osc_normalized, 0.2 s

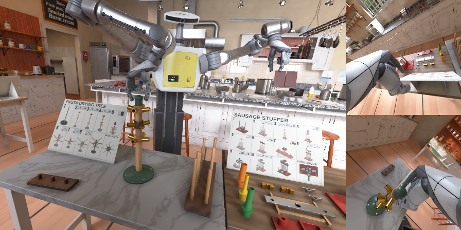R 476 -275 355, 0 7 -100, -27 -96 -7, 25, tips 14 22 134, 16 79 135, 7 47 80, -11 43 71. L 427 422 503, 0 0 -100, -100 0 0, 24, tips 14 -23 134, 17 -78 135, 7 -47 80, -11 -43 71. Base. Camera 1129 -313 471, -93 26 -27, 26 97 6

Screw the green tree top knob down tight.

[0.002, -0.003, 0.000, 0.009, 0.002, 0.663, 0.53, 0.000, 0.000, 0.000, 0.000, 0.000, 0.000, 0.000, 0.000, 0.000, 0.000, 0.000, 0.000, 0.000, 0.000, 0.000, 0.000, 0.000, 0.000, 0.54, 0.000, 0.000, 0.000, 0.000, 0.000, 0.000, 0.000, 0.000, 0.000, 0.000, 0.000, 0.000, 0.000, 0.000, 0.000]
